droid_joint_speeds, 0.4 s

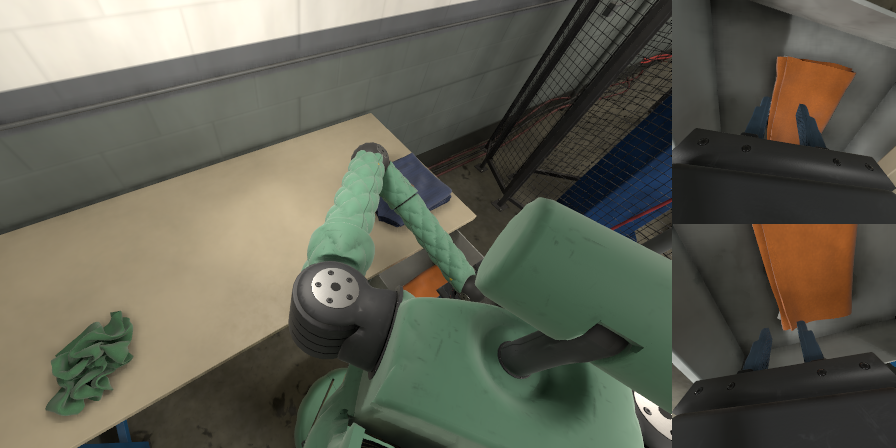R joints 77 53 -116 119 59 -58 -66, 583 -224 768, 7 8 -99, 60 79 11, 36. L joints 78 9 -121 118 -119 75 80, 434 -110 768, 7 9 -99, 61 79 11, 36. Torso joints 764. Base. Camera -97 210 1828, 56 13 -82, 34 -94 9

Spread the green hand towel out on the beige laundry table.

[0.08, 0.02, 0.04, 0.07, 0.08, -0.07, 0.00, 0.67, 0.10, 0.04, 0.04, 0.10, 0.07, 0.02, 0.01, 0.67, 0.001, 0.000, 0.000, 0.000]
